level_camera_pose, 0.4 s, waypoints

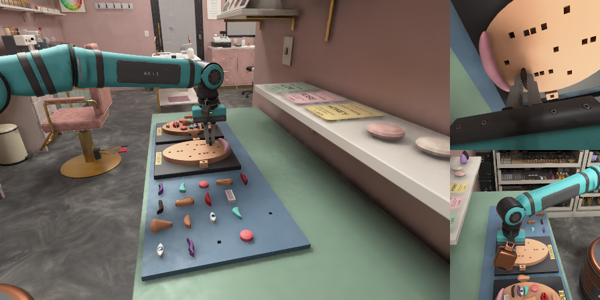R -55 357 824, 1 100 0, -98 1 -18, 9. Camera 418, 0 43 90, 100 1 0
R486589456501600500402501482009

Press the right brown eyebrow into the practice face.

R486589456500600500402500482024
